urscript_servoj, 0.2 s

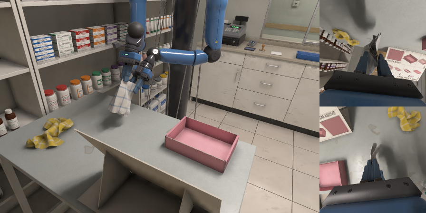R joints -33 3 117 -13 -96 -147, 473 -17 1066, 44 3 -90, -5 -100 -6, 3. L joints -51 -13 109 -40 -62 59, 426 -12 997, 78 -6 -62, 4 100 -5, 30. Torso joints 836. Base. Camera 1174 551 1439, -76 -41 -50, -50 87 4
servoj([-0.5788, 0.0552, 2.0371, -0.2204, -1.6797, -2.5742]) # right
rq_move(248) # right
servoj([-0.8944, -0.2285, 1.9036, -0.7031, -1.0780, 1.0252]) # left
rq_move(175) # left
set_torso([0.836])
set_base([0.000, 0.000, 0.0000])

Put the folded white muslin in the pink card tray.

rq_move(255) # right
servoj([-0.8957, -0.2304, 1.9043, -0.7039, -1.0781, 1.0271]) # left
rq_move(255) # left
set_base([0.000, 0.000, -0.0001])
